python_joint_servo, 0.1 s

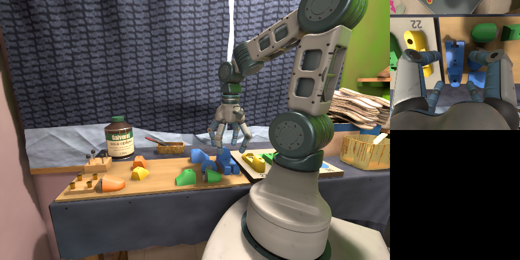R joints 91 -67 -12 132 0 60 -19, 283 -264 98, 0 0 -100, 100 -7 0, 91, tips 0 -55 157, 55 0 157, 0 55 157, -55 0 157. Torso joints 446. Base. Camera 55 339 324, 51 -82 -25, -85 -53 1
arm.servo_j([1.588, -1.178, -0.216, 2.311, -0.001, 1.042, -0.336])
arm.gripper.move(0.091)
arm.move_thumb(0.000, -0.055, 0.157)
arm.move_index(0.055, 0.000, 0.157)
arm.move_middle(0.000, 0.055, 0.157)
arm.move_ring(-0.055, 0.000, 0.157)
torso.move(0.446)
base.move(0.000, 0.000, 0.000)

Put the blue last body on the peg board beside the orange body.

arm.servo_j([1.587, -1.176, -0.205, 2.328, -0.001, 1.014, -0.337])
arm.move_thumb(0.000, -0.056, 0.158)
arm.move_index(0.055, 0.000, 0.158)
arm.move_middle(0.000, 0.055, 0.158)
arm.move_ring(-0.054, 0.000, 0.158)
